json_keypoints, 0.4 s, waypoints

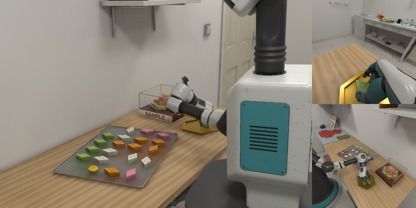R 369 -708 46, 16 -50 -85, -94 -35 3, 25, tips 15 19 125, 15 75 126, 7 43 74, -10 40 63, -22 40 57. Base. Camera -70 738 610, 41 -86 -32, -90 -43 -2
{"arm": {"points": [349.1, -647.7, 148.0, 389.8, -700.0, 45.5, 347.5, -715.8, 46.7], "thumb": [15.0, 19.0, 124.5], "index": [14.8, 74.9, 125.8], "middle": [6.6, 43.4, 73.6], "ring": [-9.6, 40.2, 63.0], "little": [-21.8, 40.2, 57.3]}, "base": [0.0, 0.0, 0.000]}

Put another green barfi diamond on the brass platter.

{"arm": {"points": [316.5, -636.3, 261.9, 386.8, -693.2, 179.5, 347.2, -721.4, 179.5], "thumb": [15.0, 16.6, 124.5], "index": [14.8, 77.2, 125.8], "middle": [6.6, 43.4, 74.6], "ring": [-9.6, 40.2, 65.7], "little": [-20.9, 39.2, 60.0]}, "base": [0.1, 0.1, 0.000]}
